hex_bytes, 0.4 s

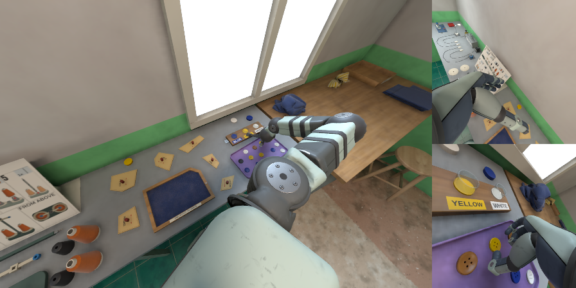R 276 687 514, 1 100 0, 50 0 86, 25, tips 13 13 90, 13 65 91, 5 36 62, -8 34 56. L -399 81 97, 7 56 82, 89 -40 20, 81, tips 13 10 103, 18 -89 104, 3 -89 105, -11 -90 102. Base. Head -50 54. Camera 706, 0 81 59, 100 0 0

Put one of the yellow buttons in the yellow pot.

8047FD845800800800B518018298007FF7CE7FE800800800800800800800800800800800800000800800800800800800800800800800800800800800800800800
